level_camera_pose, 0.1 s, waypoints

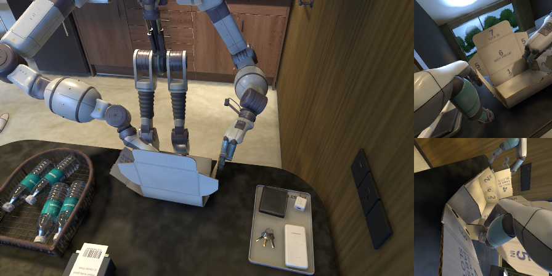R -229 851 653, -11 76 -64, 98 0 -18, 0, tips 21 50 152, 25 67 154, 9 56 78. L 66 811 715, -27 89 -37, 27 44 85, 53, tips 21 -8 154, 21 -108 155, 8 -54 93. Base. Camera 910, 0 70 72, 100 0 0
R443713413489576436598500482000t500500500i500500500m500500500 L517703429473589463527544585053t500500500i500500500m500500500 B500500500

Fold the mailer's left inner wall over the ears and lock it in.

R442714413489577437598500483000t509523491i504477489 L506704431486587453518549585052
